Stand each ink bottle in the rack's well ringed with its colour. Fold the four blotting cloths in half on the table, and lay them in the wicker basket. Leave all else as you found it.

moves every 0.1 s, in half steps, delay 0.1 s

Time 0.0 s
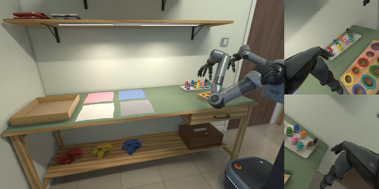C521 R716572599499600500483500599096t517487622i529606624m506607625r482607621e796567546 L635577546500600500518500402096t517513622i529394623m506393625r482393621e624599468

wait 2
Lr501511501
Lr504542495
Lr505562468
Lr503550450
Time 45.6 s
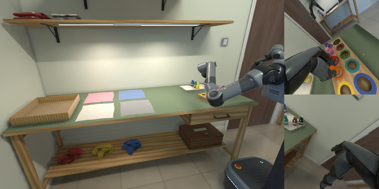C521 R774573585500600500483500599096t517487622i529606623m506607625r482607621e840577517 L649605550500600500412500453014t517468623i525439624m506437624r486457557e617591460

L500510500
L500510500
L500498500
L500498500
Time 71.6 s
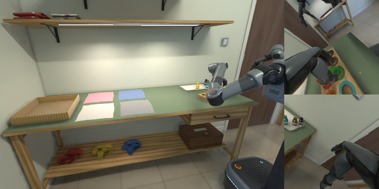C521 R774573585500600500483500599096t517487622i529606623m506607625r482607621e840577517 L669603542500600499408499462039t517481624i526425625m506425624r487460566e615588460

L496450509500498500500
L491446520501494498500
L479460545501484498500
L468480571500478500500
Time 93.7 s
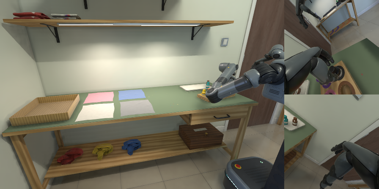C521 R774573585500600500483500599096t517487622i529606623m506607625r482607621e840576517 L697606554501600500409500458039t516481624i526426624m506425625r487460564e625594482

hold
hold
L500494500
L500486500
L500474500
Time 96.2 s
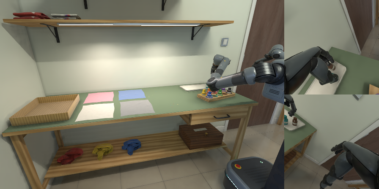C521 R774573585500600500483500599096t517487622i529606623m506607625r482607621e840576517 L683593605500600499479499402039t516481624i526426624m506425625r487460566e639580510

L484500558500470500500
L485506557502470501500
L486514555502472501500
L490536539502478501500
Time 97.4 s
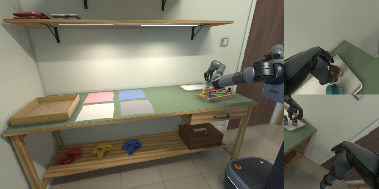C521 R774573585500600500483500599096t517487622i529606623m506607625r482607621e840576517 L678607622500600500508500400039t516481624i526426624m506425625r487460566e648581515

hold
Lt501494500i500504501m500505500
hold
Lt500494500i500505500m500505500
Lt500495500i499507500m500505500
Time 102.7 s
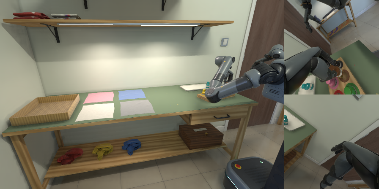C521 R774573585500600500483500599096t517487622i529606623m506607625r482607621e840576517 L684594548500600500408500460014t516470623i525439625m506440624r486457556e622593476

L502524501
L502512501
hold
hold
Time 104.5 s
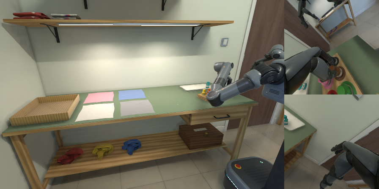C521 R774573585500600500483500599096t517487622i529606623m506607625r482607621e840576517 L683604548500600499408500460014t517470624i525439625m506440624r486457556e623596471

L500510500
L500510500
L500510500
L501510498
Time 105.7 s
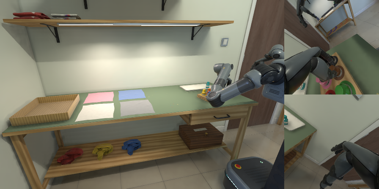C521 R774573585500600500483500599096t517487622i529606623m506607625r482607621e840576517 L683606548500600500408500460014t517470624i525439625m506440624r486457556e623596471

Lt500501500i500499500m500499500
Lt500501500i500499500m500499500
Lt500501500i500498500m500498500
Lt500502500i500497500m500497500
Lt500507499i501490499m500491499r500501503
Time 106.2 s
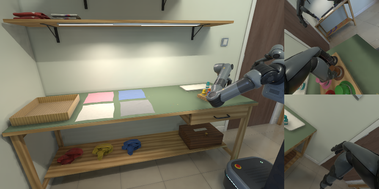C521 R774573585500600500483500599096t517487622i529606623m506607625r482607621e840576517 L684606548500600500408500460019t517473624i525437626m506438625r486457556e623596470

Lt500511500i501488499m500488500r500501505
Lt500507500r500501505
Lt500502500i500496500r500501505
Lr500501505
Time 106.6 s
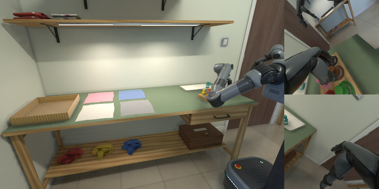C521 R774573585500600500483500599096t517487622i529606623m506607625r482607621e840576517 L684606548500600500408500460040t517482624i526425625m506426625r487458562e623596470

Lr500501504
hold
hold
L500494500
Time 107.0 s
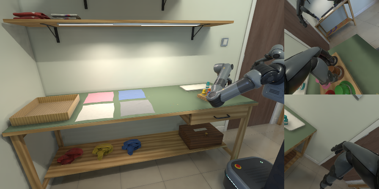C521 R774573585500600500483500599096t517487622i529606623m506607625r482607621e840576517 L684606548500600500408500460039t517481624i526425625m506425625r487460566e623596470

L500484500
L500470500
L499458502
L496448516500496500500
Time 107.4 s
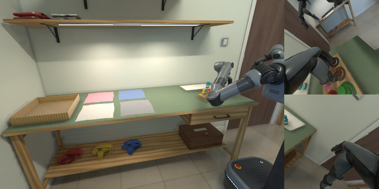C521 R774573585500600500483500599096t517487622i529606623m506607625r482607621e840576517 L683600548500600500408500460039t517481624i526425625m506425625r487460566e622595473

L494446534500490500500
L488464564500480500500
L485486587501474498500
L485496598501470498500
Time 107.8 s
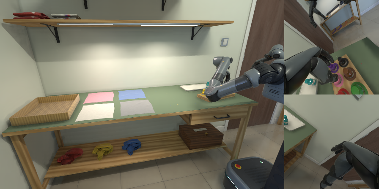C521 R774573585500600500483500599096t517487622i529606623m506607625r482607621e840576517 L681593561500600499414500448039t517481624i526425625m506425625r487460566e623590483

L484498600500470500500
L484498600502470501500
L484500600503470499500
L484500600503468499500
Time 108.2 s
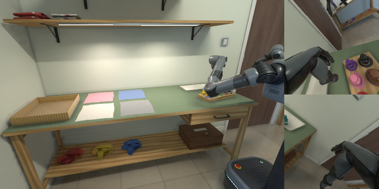C521 R774573585500600500483500599096t517487622i529606623m506607625r482607621e840576517 L677592582501600499428500431039t517481624i526425625m506425625r487460566e627586495

L482500599502468501500
L482502599502470501500
L485510596503472499500
L490532570504478502500
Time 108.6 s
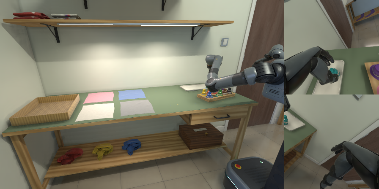C521 R774573585500600500483500599096t517487622i529606623m506607625r482607621e840576517 L673593603501600499445500417039t517481624i526425625m506425625r487460566e634580506

L494556541504486502500
L497560516
L498552504
L500538500
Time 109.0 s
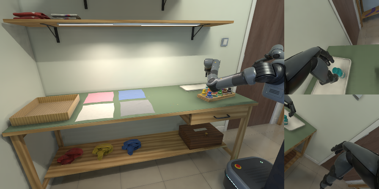C521 R774573585500600500483500599096t517487622i529606623m506607625r482607621e840576517 L672604608500600500450500413039t517481624i526425625m506425625r487460566e637584506

L500522500500500500500
L500510500
hold
hold
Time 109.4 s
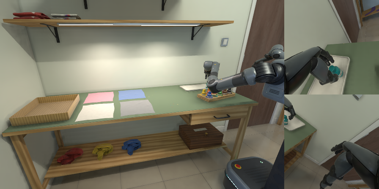C521 R774573585500600500483500599096t517487622i529606623m506607625r482607621e840576517 L672607608500600500450500413039t517481624i526425625m506425625r487460566e637585506

hold
Lt500495500i499505500m500505500
hold
Li499505500m500505500
Lt500496500i499506500m500505500
Lt500496500i499506500m500505500
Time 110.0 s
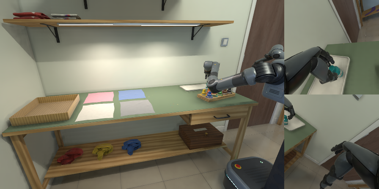C521 R774573585500600500483500599096t517487622i529606623m506607625r482607621e840576517 L672607608500600500450500413029t517476624i526430625m506431625r487460566e637585506

Lt500496500i499506500m500505500
Lt500496500i499506500m500505500
Lt500496500i499506500m500505500
Lt500496500i499506500m500505500
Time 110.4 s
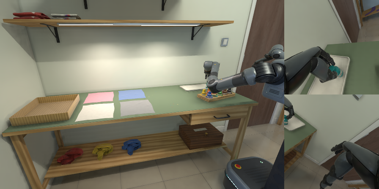C521 R774573585500600500483500599096t517487622i529606623m506607625r482607621e840576517 L672607608500600500450500413018t517472624i525438625m506437625r487460566e637585506

Lt500496499i500503499m500502499
Lt501489497i500505498m500504498r500500498
Lt502482494i499507496m500507496r500500497
Lt502482494i499509497m500508496r500500497
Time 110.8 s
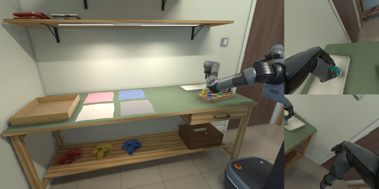C521 R774573585500600500483500599096t517487622i529606623m506607625r482607621e840576517 L672607608500600500450500413014t517470623i525440625m506439625r487460564e637585506

Lt501481494i499510497m500509496r500500497
Lt501482495r500500497
Lr500500497
Lr500500497
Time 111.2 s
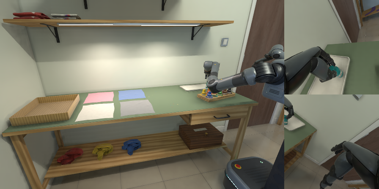C521 R774573585500600500483500599096t517487622i529606623m506607625r482607621e840576517 L672607608500600500450500413014t517470623i525440625m506439624r487460561e637585506

hold
Lt502482494r500499498
L500496500
L500490500
L500480500r500499499
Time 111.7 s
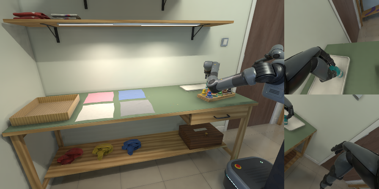C521 R774573585500600500483500599096t517487622i529606623m506607625r482607621e840576517 L672607608500600500450500413014t517470623i525440625m506439624r487459558e637584506

L501466498
L499452497
L501438498
L500428496500502500500
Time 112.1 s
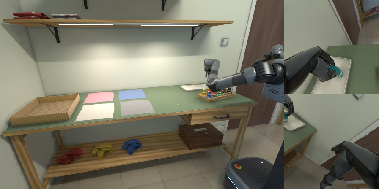C521 R774573585500600500483500599096t517487622i529606623m506607625r482607621e840576517 L672599608500600500450500413014t517470623i525440625m506439624r487458557e636581508

L498416488
L491428466500508500500
L483458437500518500500
L478486414500522500500
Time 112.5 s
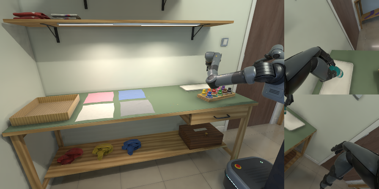C521 R775573585500600500483500599096t517487622i529606623m506607625r482607621e840576517 L671583603500600501446501416014t517470623i525440625m506439624r487458557e632577507

L476498407500524500500
L475502405497526501500
L477502406497526501500
L477502406497524501500
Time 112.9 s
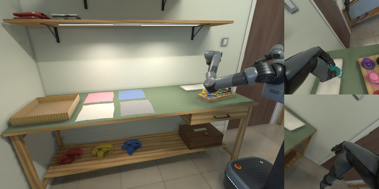C521 R774573585500600500483500598096t517487622i529606623m506607625r482607621e840576517 L666582584500600501432501427014t517470623i525440625m506439624r487458557e624582494

L477502406498524499500
L476502407498526499500e480520439
L476502407497526501500e484520441
L476502407497524501500
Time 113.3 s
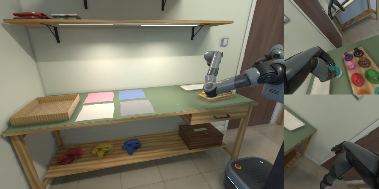C521 R774572585500600500483500598096t517487622i529606623m506607625r482607621e840576517 L662582564500600501420501440014t517470623i525440625m506438624r487458557e619586480

L477502406497524501500e476502429
L478506408498526499500e474492422
L477512410498524499500e475486416
L483528428497520501500e483490421
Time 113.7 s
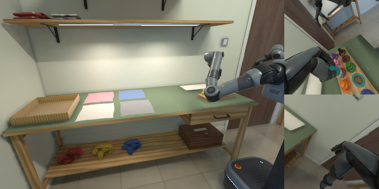C521 R774573585500600500483500599096t517487622i529606623m506607625r482607621e840576517 L657583544500600501411501455014t517470623i525440625m506438624r487458557e614586463

L490550457497512501500e497506440
L497558481496506498500e507516462
L500552496t503482494i499510496r500499499
L500538500
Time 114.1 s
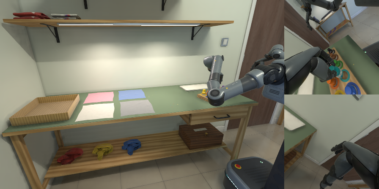C521 R774573585500600500483500599096t517487622i529606623m506607625r482607621e840576517 L655593535500600500407500462014t517470623i525440625m506438624r486458557e615588453

L500524500
L501512498
L500504500
hold
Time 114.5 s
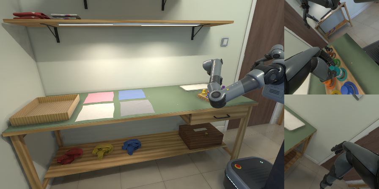C521 R774573585500600500483500599096t517487622i529606623m506607625r482607621e840576517 L655598535500600500407500463014t517470623i525440625m506439624r486457556e616589452

L500500500
hold
L501502498
L501504498
L500506500
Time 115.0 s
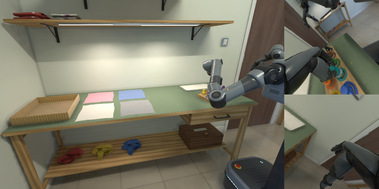C521 R774573585500600500483500599096t517487622i529606623m506607625r482607621e840576517 L655598535500600500407500462014t517470623i525440625m506439624r486457556e616589452

L502508501
L502510501
L501510498
L501510498
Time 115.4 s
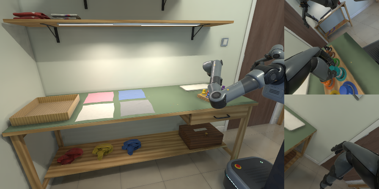C521 R774573585500600500483500599096t517487622i529606623m506607625r482607621e840576517 L655600535500600500407500462014t517470623i525440625m506439624r486457556e616590451

L500510500
L500510500
L500512500
L500512500
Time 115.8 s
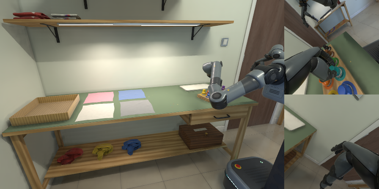C521 R774573585500600500483500599096t517487622i529606623m506607625r482607621e840576517 L655603535500600500407500462014t517470623i525440625m506439624r486457556e617590450

L500510500
L500510500
L500510500
L500510500
